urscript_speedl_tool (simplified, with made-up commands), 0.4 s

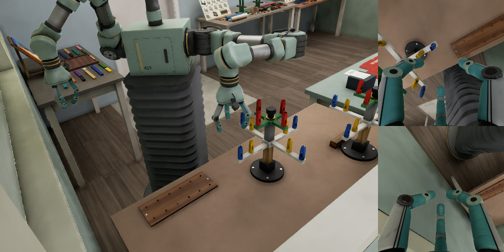R -533 466 948, 0 100 0, 84 0 -54, 26, tips 0 -21 146, 18 10 146, -19 10 147. L 91 533 805, 0 100 -1, -82 0 -57, 78, tips 0 48 147, 40 -23 147, -40 -23 147. Base. Camera 829, -6 55 83, 99 10 0

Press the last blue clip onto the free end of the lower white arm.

right: speedl(in_tool([0.000, 0.000, 0.000, 0.00, 0.00, 0.00]), a=5)
right: rq_move(209)
right: set_thumb([0.000, 0.000, 0.000])
right: set_index([0.000, 0.000, 0.000])
right: set_middle([0.000, 0.000, 0.000])
left: speedl(in_tool([-0.076, 0.018, -0.117, 0.00, 0.00, 0.00]), a=5)
left: rq_move(93)
left: set_thumb([0.000, 0.000, 0.000])
left: set_index([0.000, 0.000, 0.000])
left: set_middle([0.000, 0.000, 0.000])
set_base([0.000, 0.000, 0.000])
